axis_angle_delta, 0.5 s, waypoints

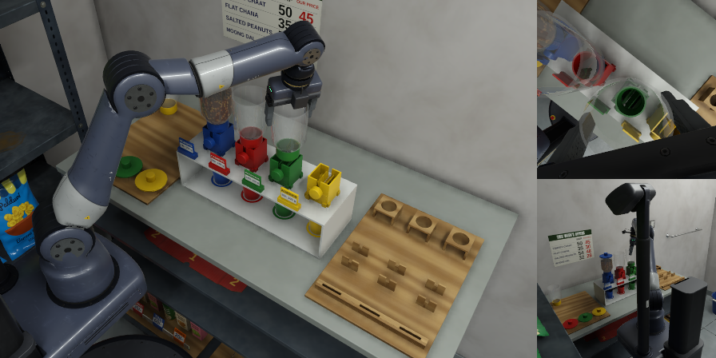R 557 -228 332, 14 21 -97, 82 -57 0, 89. Base. Camera -262 -751 1053, 59 42 -69, 58 -81 1

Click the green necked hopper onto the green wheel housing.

position: 0.0 0.2 -0.3; rotation: 0.43 0.82 0.37 0.1; gripper: 7.6
base: 0.0 0.0 0.0
